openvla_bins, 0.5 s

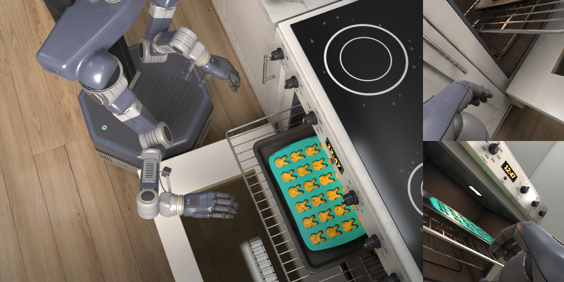R 49 190 1621, 78 26 57, 63 -29 -72, 42, tips 15 18 125, 21 76 125, 4 75 125, -12 76 122, -28 78 110. L 23 -184 1835, 0 45 89, -99 -14 7, 96, tips 15 12 123, 21 -106 124, 4 -106 125, -13 -107 122, -28 -104 102. Camera 2131, -6 -39 -92

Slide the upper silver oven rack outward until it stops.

112 125 120 128 113 134 135 128 125 128 128 131 128 128 131 128 128 131 128 128 131 128 128 128 128 128 128 128 255 128 128 128 128 128 128 128 128 128 128 128 128 128 128 128
